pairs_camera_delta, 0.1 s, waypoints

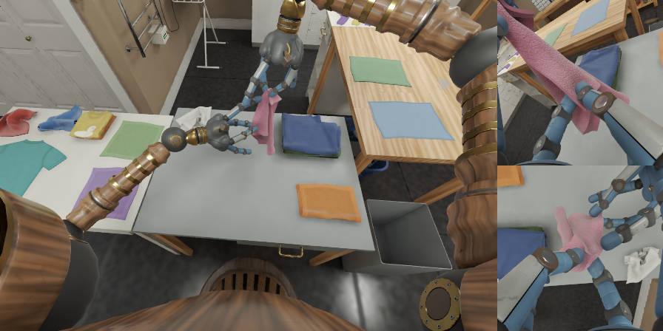R 77 -247 686, -15 66 74, -67 -62 41, 0, tips 0 -5 178, 116 0 177, 7 14 178, -115 0 177. L 15 -140 773, 90 -20 38, 41 67 -62, 0, tips 0 4 181, 115 0 177, 0 -15 181, -115 0 177. Base. Head 5 58. Camera 1673, 0 -53 -85

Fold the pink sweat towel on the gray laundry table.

R: position x=-1 y=-4 z=+3 rotation rx=+3.0 ry=-3.6 rz=-5.5 thumb thumb_x=+0 thumb_y=+30 thumb_z=-24 index index_x=+0 index_y=+0 index_z=+0 middle middle_x=-7 middle_y=-43 middle_z=-36 ring ring_x=+0 ring_y=+0 ring_z=+0 | L: position x=-12 y=-8 z=+2 rotation rx=+2.4 ry=-2.8 rz=+4.1 grip=+1 thumb thumb_x=+0 thumb_y=-36 thumb_z=-27 index index_x=+1 index_y=+0 index_z=+0 middle middle_x=+0 middle_y=+49 middle_z=-42 ring ring_x=+0 ring_y=+0 ring_z=+0 | base forward=+0 left=+0 turn_left=+0.0 | head pan=-1.0 tilt=+0.1
